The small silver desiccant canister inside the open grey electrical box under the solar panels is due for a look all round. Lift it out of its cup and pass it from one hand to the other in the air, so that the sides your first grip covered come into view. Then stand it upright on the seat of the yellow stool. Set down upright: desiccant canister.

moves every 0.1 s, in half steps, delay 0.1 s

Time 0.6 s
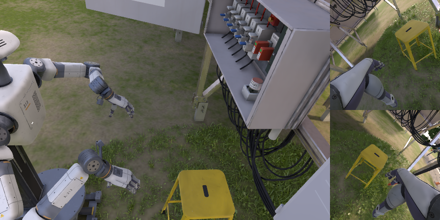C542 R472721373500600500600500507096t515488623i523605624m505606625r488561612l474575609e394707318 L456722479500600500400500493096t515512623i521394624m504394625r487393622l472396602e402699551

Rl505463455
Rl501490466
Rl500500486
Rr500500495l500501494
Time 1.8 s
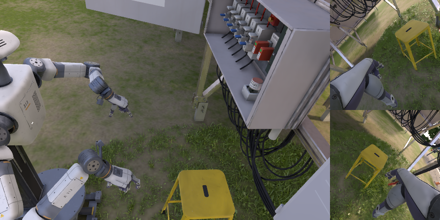C542 R472721373500600500600500507096t515488623i523606624m506606625r490540566l479539560e394707318 L456722479500600500400500493072t515512623i515395624m506456579r490461571l479462566e402699551

Lm500500495r500500498l500498495
Lr500500498l501500498 B501500504
Lm500500499r500500498l501500498 B504500515
Lr500500498l500500498 B508500529
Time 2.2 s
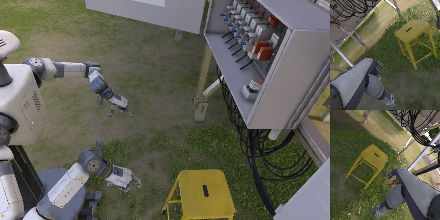C542 R474721375500600500600500509096t515488623i523606624m506606625r490540566l479539560e397707319 L456722481500600500400500491072t515512623i515394624m506456574r490461569l479461561e400699553

B512500544
B516499557
Lr500499499 B518498566
B519498571
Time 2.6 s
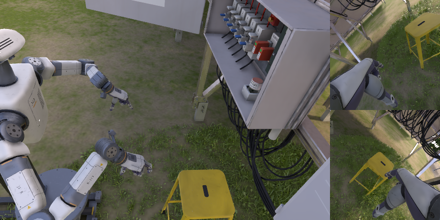C542 R488721397500600500597500524096t515488623i523606624m506606625r490540566l479539560e420707330 L454722499500600500403500476072t515512623i515394624m506456575r490461567l478461559e388699562

Lr500499499 B520497576
B519496575
B518495571
B515494565
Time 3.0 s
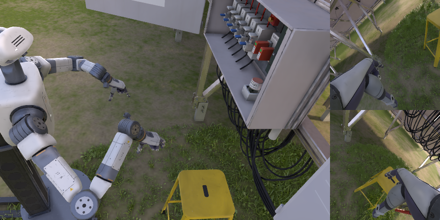C542 R501721431500600500590500544096t515488623i523606624m506606625r490540566l479539560e449707351 L446722523500600500410500456072t515512623i515394624m506456575r490460566l478461559e368699570

B513495556
B509496543
B506497528
B503499514
